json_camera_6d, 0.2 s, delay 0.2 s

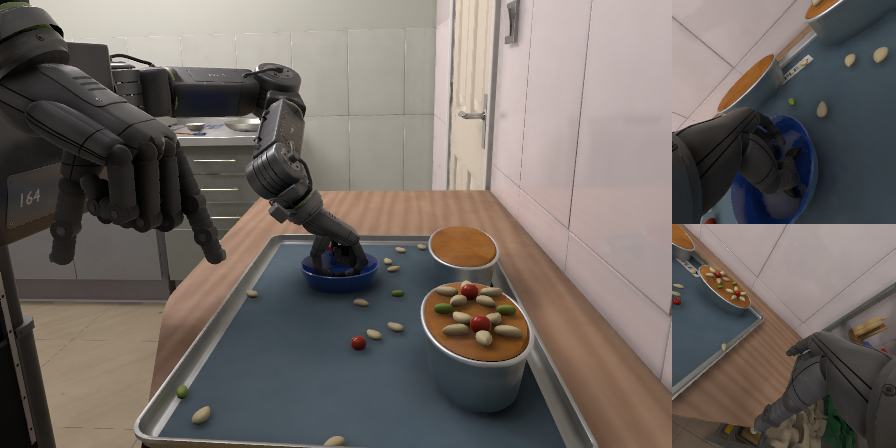R -126 16 340, 3 96 28, 100 -1 -7, 61, tips 12 -11 103, 13 89 104, 5 36 62, -8 33 55, -18 33 50. L 6 88 867, 2 96 28, -100 3 -5, 10, tips 15 -23 91, 15 -54 92, 5 -38 55, -8 -34 49, -18 -34 44. Base. Camera 1273, -2 -96 -28
{"right": {"position": [-0.126, 0.016, 0.340], "rotation": [0.069, -0.282, 0.957, 0.997, -0.006, -0.073], "gripper": 0.061, "thumb": [0.012, -0.011, 0.103], "index": [0.013, 0.089, 0.104], "middle": [0.005, 0.036, 0.062], "ring": [-0.008, 0.033, 0.055], "little": [-0.018, 0.033, 0.050]}, "left": {"position": [0.006, 0.088, 0.867], "rotation": [0.056, 0.280, -0.958, -0.998, 0.035, -0.048], "gripper": 0.010, "thumb": [0.015, -0.023, 0.091], "index": [0.015, -0.054, 0.092], "middle": [0.005, -0.038, 0.055], "ring": [-0.008, -0.034, 0.049], "little": [-0.018, -0.034, 0.044]}, "base": [0.000, 0.000, 0.000]}

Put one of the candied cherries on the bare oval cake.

{"right": {"position": [-0.126, 0.016, 0.340], "rotation": [0.068, -0.282, 0.957, 0.997, -0.006, -0.073], "gripper": 0.061, "thumb": [0.012, -0.010, 0.104], "index": [0.013, 0.089, 0.104], "middle": [0.005, 0.036, 0.062], "ring": [-0.008, 0.033, 0.055], "little": [-0.018, 0.033, 0.049]}, "left": {"position": [0.012, 0.074, 0.801], "rotation": [-0.131, 0.283, -0.950, -0.991, -0.016, 0.132], "gripper": 0.014, "thumb": [0.014, -0.020, 0.091], "index": [0.014, -0.059, 0.092], "middle": [0.005, -0.037, 0.062], "ring": [-0.008, -0.035, 0.053], "little": [-0.018, -0.033, 0.047]}, "base": [0.000, 0.000, 0.000]}
